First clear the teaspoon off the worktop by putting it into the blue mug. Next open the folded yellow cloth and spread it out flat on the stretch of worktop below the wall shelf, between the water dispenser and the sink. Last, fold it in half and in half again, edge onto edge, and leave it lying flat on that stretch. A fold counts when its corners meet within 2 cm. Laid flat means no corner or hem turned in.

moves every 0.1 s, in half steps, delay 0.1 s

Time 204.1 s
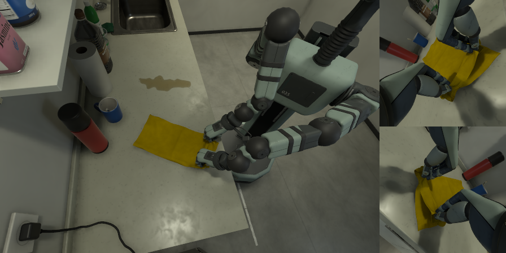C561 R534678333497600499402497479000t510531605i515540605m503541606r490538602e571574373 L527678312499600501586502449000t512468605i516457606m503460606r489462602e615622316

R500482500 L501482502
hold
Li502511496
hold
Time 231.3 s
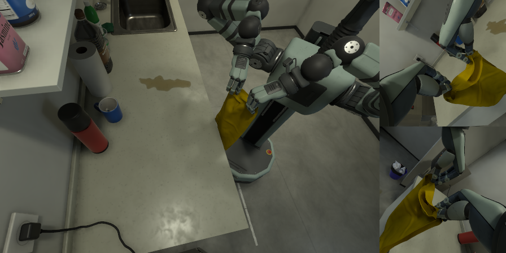C561 R548626356494598481475480405000t512534606i523541605m502545607r490538602e528600443 L559623338488599497597512519000t514467605i518457606m503462605r489462602e649578313

R458500477507500498500 L460502480498500510500
R458498477506500500500 L460500480498500510500e476518498
R458498477506500500500 L460498480498500510500e476518498
R458498477506500500500 L460498480500500508500e475516500
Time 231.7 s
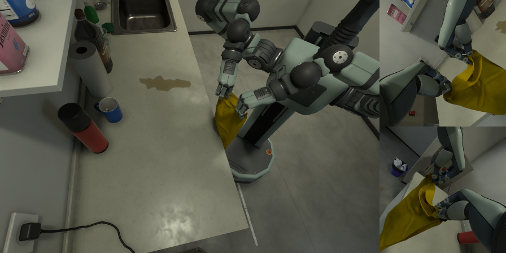C561 R539626352496599486475485404000t512534606i523541605m502545607r490538602e527601440 L550623334482598496597518519000t514467605i518457606m503462605r489462602e645581312

R458500477507500498500 L460498480499500510500e477514500
R458500477507500498500 L460500480498500510500e477516500
R458498477506500500500 L460500480498500510500
R458498479508500500500 L460498480498500510500
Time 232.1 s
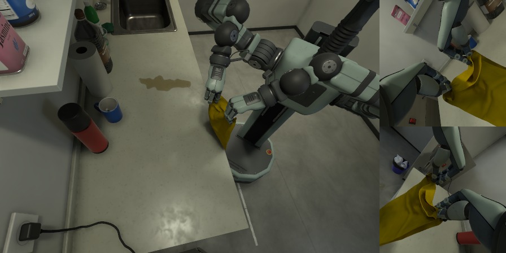C561 R528627347498600492475491404000t512534606i523541605m502545607r490538602e526599435 L539623329475597495595525518000t514467605i518457606m503462605r489462602e640584312

R458498477508500500500 L460500480498500510500
R458500477506500500500 L460500480498500510500
R458502477506500500500e505482472 L460504478499500510500
R457510475504500499500 L460510478499500512500
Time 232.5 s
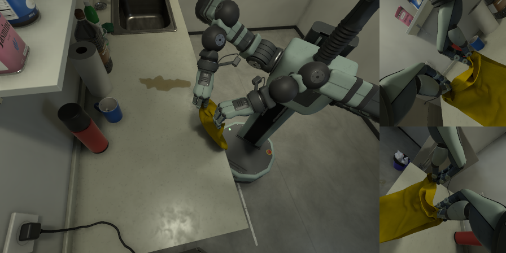C561 R518627342499600497475497403000t512534606i523541605m502545607r490538602e526596429 L529624324469595494593532518000t514467605i518457606m503462605r489462602e635587313

R455516472502500499500 L459518475497500514500
R454526472 L457526473496498517500
R454532470 L456534470498498518500
R456538470 L458540471498500518500
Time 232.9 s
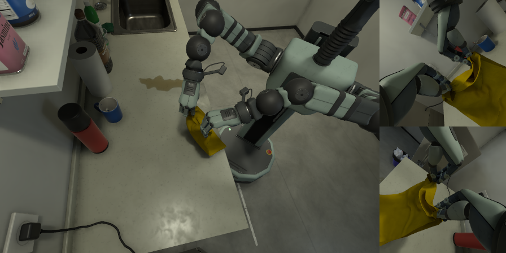C561 R508632336500600500475500403000t512534606i523541605m502545607r490538602e526595423 L519629319459591491589542517000t514467605i518457606m503462605r489462602e631593312

R458540471 L460542471497500520500
R460542471 L464544472495500519500
R461546474498500501500 L465548475495500519500
R463550476495500503500 L465554477497500522500e476570488
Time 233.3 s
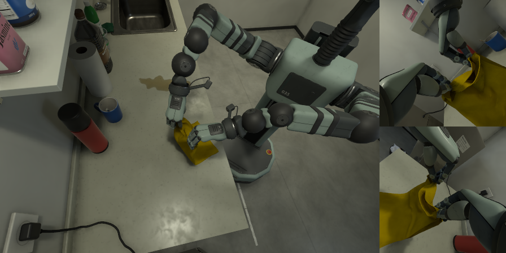C561 R498641330500600500475500403000t512534606i523541605m502545607r490538602e524597417 L509638312447584489583554516000t514467605i518457606m503462605r489462602e626602310

R465554477493500502500 L467558477497500522500
R467556477493500502500 L469560476497500522500
R468556480493500502500 L472558479495500519500
R481550487494500500500 L485550488
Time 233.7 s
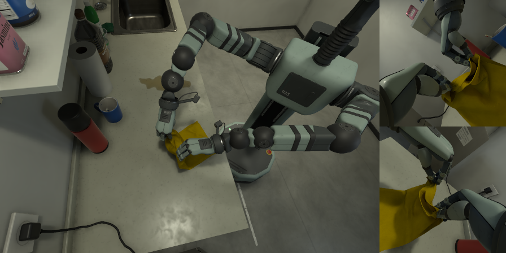C561 R489653325498600496475495403000t512534606i523541605m502545607r490538602e521603414 L501651307435575487574566514000t514467605i518457606m503462605r489462602e622616308

R499540498496500501500 L499540498500500500500
R523528514 L521528514504500484500
R541518525498500501500 L539518524505500470500
R546516528 L548512529506500467500
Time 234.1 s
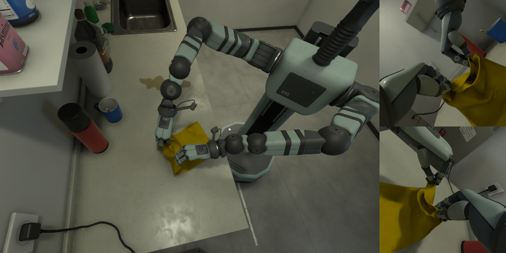C561 R490662325498600493475493404000t512534606i523541605m502545607r490538602e519607415 L501659308439578488577562515000t514467605i518457606m503462605r489462602e620622309

R545520528e496522534 L546518530506500467500
R539526524e496524526 L541526527505500470500
R536528521 L537532524504500474500
R534528521 L536532521505500479500
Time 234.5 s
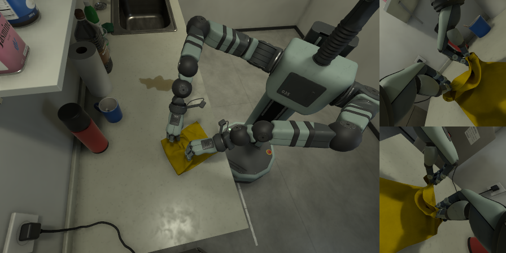C561 R498667330497600493475492404000t512534606i523541605m502545607r490538602e518612423 L511664314458591491589542517000t514467605i518457606m503462605r489462602e622615308

R534528521 L536532521505500479500
R532528519 L534532521503500480500e493506504
R529524518 L530528520502500482500
R518514511500500498500 L520518511503500488500
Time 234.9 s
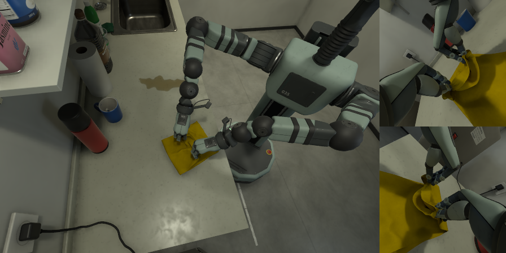C561 R505673334497600493475492404000t512534606i523541605m502545607r490538602e518615428 L518672318473596494594528518000t514467605i518457606m503462605r489462602e622614309

hold
hold
hold
R514504512 L514506510501496494500
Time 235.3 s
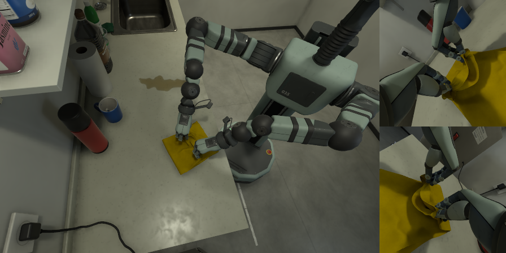C561 R506675335498600493475493404000t512534606i523541605m502545607r490538602e518616429 L520674319476597495595524518000t514467605i518457606m503462605r489462602e622614309

R525512523502500500500 L524512520503490488500
R530514528 L529516526503488486500
R530514528502500500500 L529516526503488486500
R527514523 L526516521503488486500
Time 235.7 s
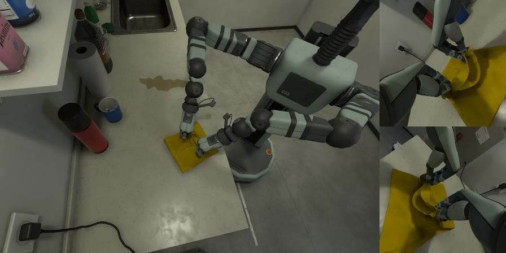C561 R511677340498600494475494404000t512534606i523541605m502545607r490538602e518618433 L524677323484599496595516525000t514467605i518457606m503462605r489462602e621614311

R525514517502500499500 L523516516503490486500
R520514511 L518518511503490488500
R516514510502500500500 L515516508502490490500
R516512510502500500500 L515516508504490491500
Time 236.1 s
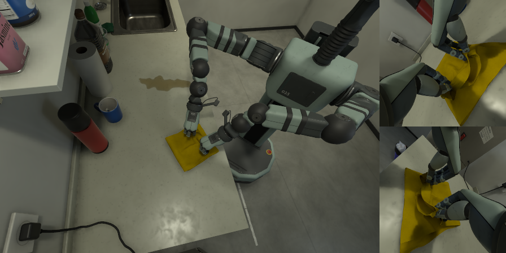C561 R515681343499600495474495403000t512534606i523541605m502545607r490538602e519620435 L529681326494600497594507533000t514467605i518457606m503462605r489462602e618614314

R515510508 L515514508504492491500
R511506505502500500500 L511508507
L505502503500498498500
hold
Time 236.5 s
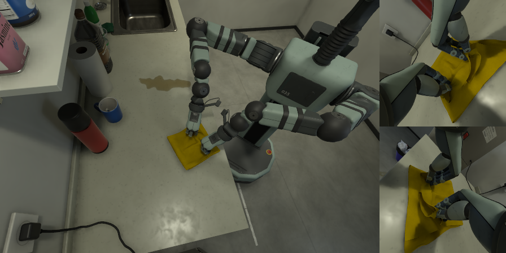C561 R517683344498600497474496403000t512534606i523541605m502545607r490538602e519621436 L531683327499600500593501538000t514467605i518457606m503462605r489462602e617615316

hold
Rt503527489i493488494m502490495 Lt501477490i498514494m501506497
R502500500t505535483i493484492m502487494 L504500501t503469484i498518491m502509495
R502502500t505536482i493483492 L504502501t502469483i496519491
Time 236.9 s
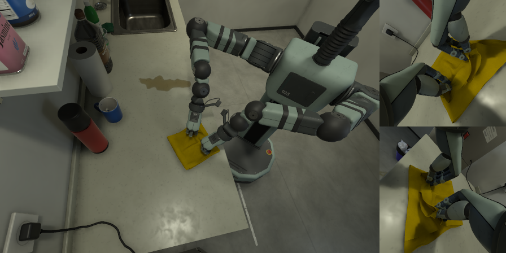C561 R517683344498600497474496403000t512534606i522542605m503545607r490538602e519620436 L530683327499600500592501538000t515467605i521457606m502463605r489462602e616615316

R502504500t506536481i494481490m501486493 L504502499t502468483
R504502501t507536482i496480490r500501500 L504502499t502469483
R503500503t505524490i498490495m502494496r499507501 L506500501t501479490i498509496m501499499r499494501
R505498505t503499499i499507500m501510500r499517502 L507498504t499502498i499493500m499483502r499484501
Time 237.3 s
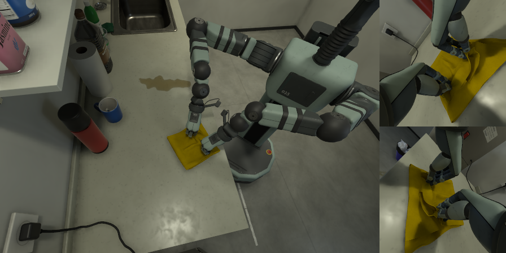C561 R517684344498600497474496403000t510535606i519543606m502545607r490539602e519621436 L531684327499600500592501538000t515466605i519457606m503464605r489461602e616615316

R504496507t502482500i500518501m501516499r499524501 L507496504t498518500i500481500m500477502r500477500
R504496507t504482499i499520499r500516500 L510498502t498523500i499481499m500475501r501479500
R504496507t502480499i499516499m501512499r501507499 L510498502i499485499m501487499r501489499
R505498505t500490499i499507499m500506499r501505499 L510498502t499508500i499494499m501493499r501495499
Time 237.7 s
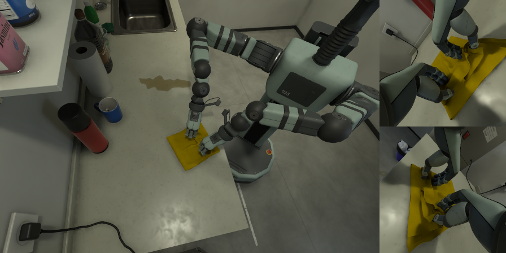C561 R517684346498600497474496403022t512523605i518558606m503559606r488560603e519621437 L532684328499600499592501538024t513478605i518441606m503442606r489440603e617614315

R505498505i500502500 L507498504t500502500m500498499
R504498507 L508498502m500499500
R504498507 L510498502
R504498507 L510498502
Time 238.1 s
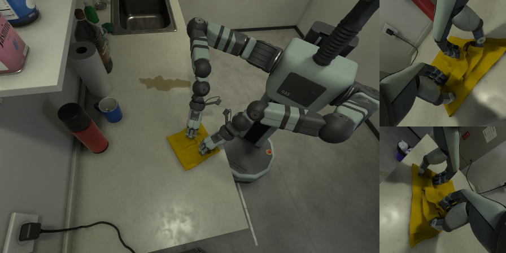C561 R518684347498600497474496403038t513514604i518565605m503565605r489565602e519622438 L533684328499600499592501538038t513486604i517435605m503435605r490435602e617614315

R504500507 L509500504
R504500507 L509500504
R504500507 L510500502
R505500505 L508500502
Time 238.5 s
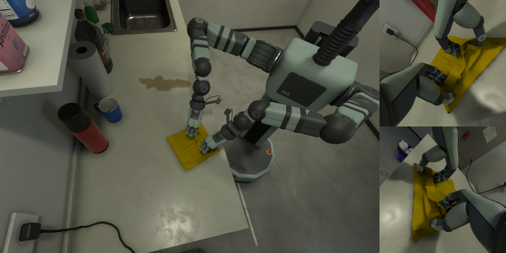C561 R518684348498600497474496403039t512513604i518565605m503565605r489565602e520623440 L534684329499600499592501538038t513486604i517435605m503435605r490435602e618614314

L506500501
hold
hold
R504482509 L505480503
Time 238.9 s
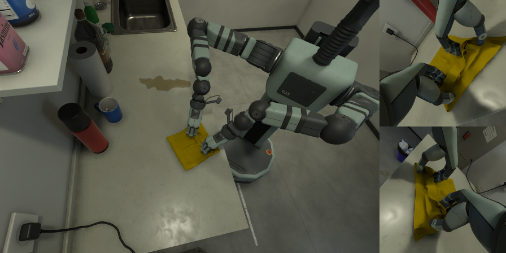C561 R518684349498600497474496403039t512513604i518565605m503565605r489565602e520623440 L535684329499600499592501538038t513486604i517435605m503435605r490435602e618614313

R506466516 L509462504
R507458520 L513456505
R508460518 L513462505
R505474512 L508474502
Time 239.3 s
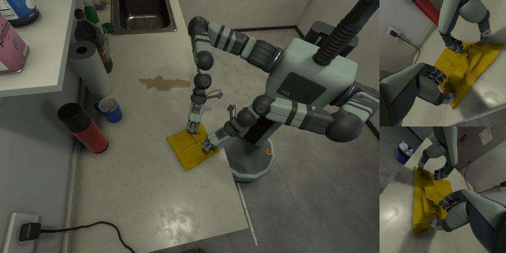C561 R519678352498600496474496403039t512513604i518565605m503565605r489565602e521624443 L536677330499600499592501538038t513486604i517435605m503435605r490435602e620610313

hold
hold
hold
R504498509500494500500t500499500i500502500m500502500r500502500 L501500511498516501500t500498500i500501500m500502500r500502500
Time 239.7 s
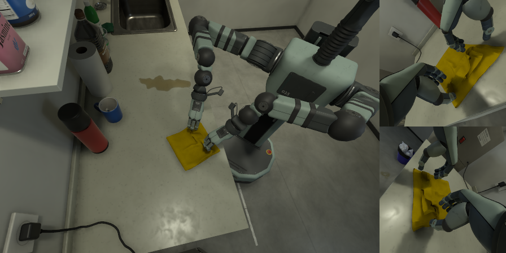C561 R519676353499600497474496403039t512513604i518565605m503565605r489565602e522624444 L537675330499600500592501538038t513486604i517435605m503435605r490435602e620608314

R503498519500486498500t500495500i500505500m500505500r500506500 L501500519498532501500t500499500r500504500
R503500521500484498500t500492500i500508500m500508500r500509500 L500500523498536501500t500492499i500504500m500502499
R503502521500484498500t500490500i500510500m500510500r500510500 L498502522498536500500t500499500i500501500m500501500r500501500
R503502521500484498500t500489500i500511500m500511500r500511500 L497502520498538500500r500501500
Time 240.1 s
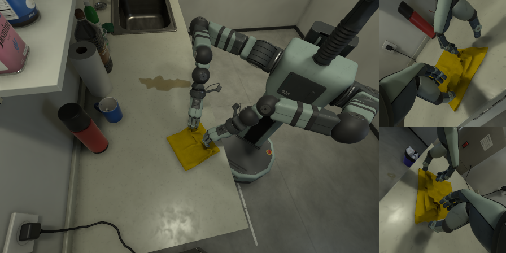C561 R519676356500600497483497401050t512508604i518571606m503571605r489572602e523627447 L536676334498600498598502517032t513482604i517438605m503438605r490438602e622608312

R502500523502484499500t500488500i500510500m500511500r500510500 L499500520498538501500t501491499i500505500m500503500e502512490
R502500523502482500500t500488499i500511499m500511500r500509500 L498500522496536501500t500500501i500501500m500501500
R503500521500484498500t500491499i500508499m500510500r500510500 L498502522498536501500t500496500i500502500m500502500
R502500523500484498500i500505499r500506500 L498500522498536501500t499503500i500499500m500501500
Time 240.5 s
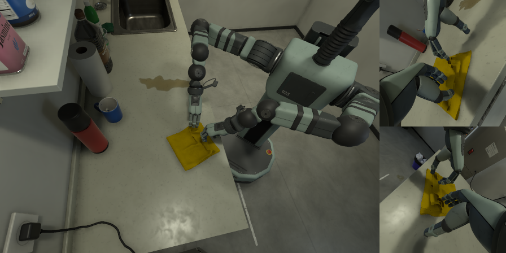C561 R519677361501600498496498400080t512493604i518586605m503585605r489585603e524631451 L535676338498600496599502489028t513480604i517440605m503439605r490439602e623609310

R503502521500484498500r500504500 L499500520498536501500m500500501
R503502521502484499500 L499500520496538501500m500499500
R503500521502484499500 L499502520496538499500
R503500521500482498500 L498502522498536500500
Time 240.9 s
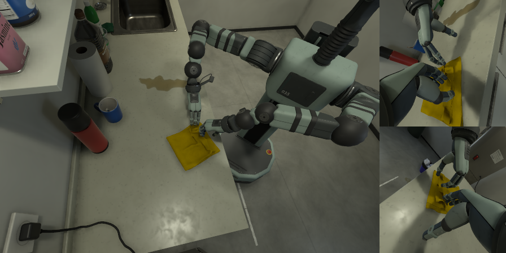C561 R520677366504600499508498400080t512490603i518589604m503590605r489590603e526633454 L534677342496600495592502462029t512481604i517439605m503439605r490439602e622610310

R502500523500484498500 L498502522498536501500
R503502521500484500500 L499502520498536501500
R503504519502484500500 L499502518498536501500
R502508517502486499500 L499506518498532501500
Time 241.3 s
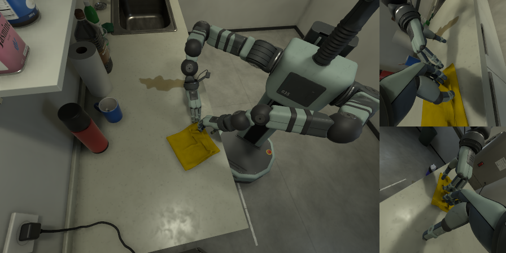C561 R520678370505600499519498402080t512490603i518589604m503590605r489591603e527635455 L533677346494600495581501441030t512482604i517439605m503439605r490439602e620610313

R502512515502488499500 L499512514498526500500
R503524511 L501522511498516500500
R502532507500498500500 L503528505
R503522503 L503520503
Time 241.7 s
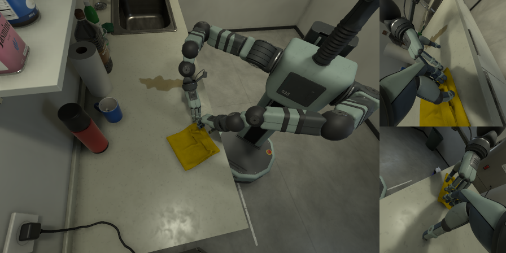C561 R520682373506600501528499404080t512490603i518589604m503590605r489591603e527636456 L532681349493600494568500426030t512482604i517439605m503439605r490439602e617612316

hold
L504500499
hold
hold
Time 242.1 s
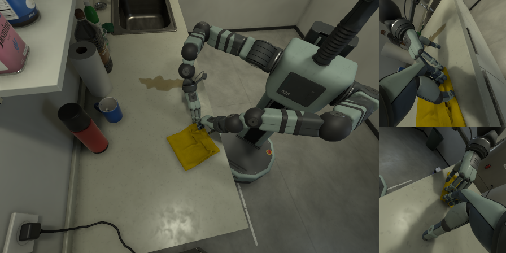C561 R520684373505600501528499404080t512490603i518589604m503590605r489591603e528637456 L532683350493600494568501427030t512482604i517439605m503439605r490439602e617614316

L502498500
R502498500499500504500
R502500499498500510500
R504502499498500516500
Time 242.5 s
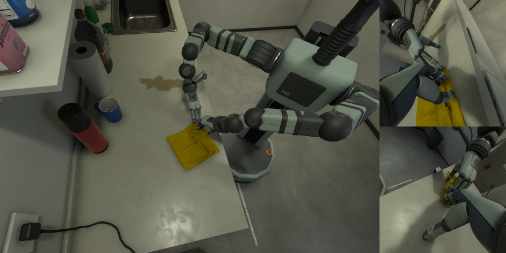C561 R520684373504600500528499404080t512490603i518589604m503590605r489591603e528637456 L532683349493600494568501427030t512482604i517439605m503439605r490439602e617614316

R506502500498500518500
R504502501497500514500
R504502501
R502502500
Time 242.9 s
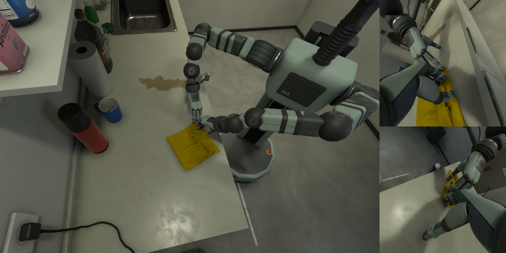C561 R520685373493600498528500404080t512490603i518589604m503590605r489591603e529639458 L532683350493600494568501427030t512482604i517439605m503439605r490439602e617614316

R502504500
R502504500
R504504501
hold
